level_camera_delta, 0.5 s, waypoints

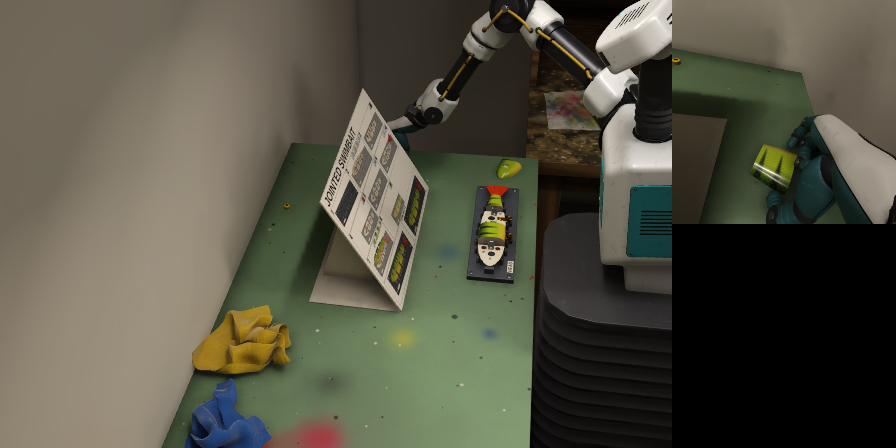R 56 1219 1743, -20 94 -29, -83 0 56, 38, tips 15 10 114, 15 84 115, 6 43 74, -10 40 66, -21 39 60. Base. Camera 1226, -3 63 78, 100 5 0

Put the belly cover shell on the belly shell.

R501509499500500500494t501505495i501495493m500500500r500500499l500500500
